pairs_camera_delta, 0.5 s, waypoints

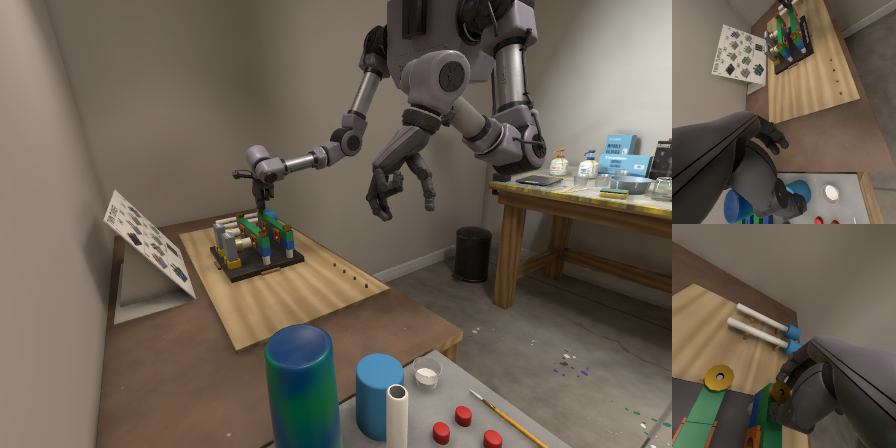R -282 -56 1215, 4 95 30, -22 -29 93, 26, tips 15 26 124, 22 68 126, 5 66 125, -12 43 56, -28 40 51. L 127 -27 581, 21 98 -3, 85 -20 -49, 65, tips 15 -7 125, 24 -86 125, 5 -87 125, -11 -40 66, -27 -37 60. Base. Camera 466, -5 -95 -32

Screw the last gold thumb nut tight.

R: position x=-1 y=+0 z=+1 rotation rx=-2.7 ry=-58.4 rz=-18.7 grip=+7 thumb thumb_x=+0 thumb_y=-3 thumb_z=+0 index index_x=+0 index_y=+3 index_z=+0 middle middle_x=+0 middle_y=+4 middle_z=+0 ring ring_x=+0 ring_y=-2 ring_z=+7 little little_x=+1 little_y=-2 little_z=+5 | L: position x=+0 y=+0 z=+0 grip=+1 thumb thumb_x=+0 thumb_y=+0 thumb_z=+0 index index_x=+0 index_y=+0 index_z=+0 middle middle_x=+0 middle_y=-1 middle_z=+0 ring ring_x=+0 ring_y=+0 ring_z=-1 little little_x=+0 little_y=+0 little_z=+0 | base forward=+0 left=+0 turn_left=+0.0
